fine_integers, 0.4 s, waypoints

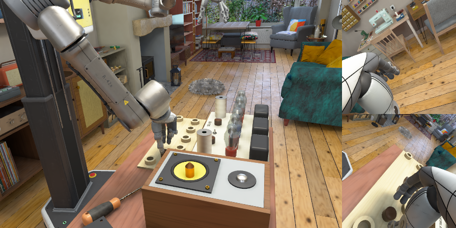R 493 -381 55, 0 0 -100, 17 99 0, 42, tips 14 22 134, 25 79 135, 7 80 136, -11 43 72. L 677 166 397, 0 0 -100, -100 0 0, 104, tips 9 10 133, 25 -112 135, 7 -113 135, -11 -113 131. Camera 607 -1113 488, -11 91 -40, 99 9 -5
49264,-38073,5453,2684,31301,23,4162,1388,2187,13380,2546,7938,13535,718,8000,13564,-1072,4346,7180,67729,16603,39673,-22216,22211,48,10370,877,991,13309,2490,-11246,13485,650,-11255,13531,-1138,-11329,13127

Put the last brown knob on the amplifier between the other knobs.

49263,-38015,2809,2704,31302,20,3126,1488,2637,13380,2546,7403,13535,717,7402,13501,-1078,4350,7130,67747,16604,39657,-22218,22219,28,10370,877,991,13309,2491,-11246,13485,650,-11255,13531,-1139,-11329,13127
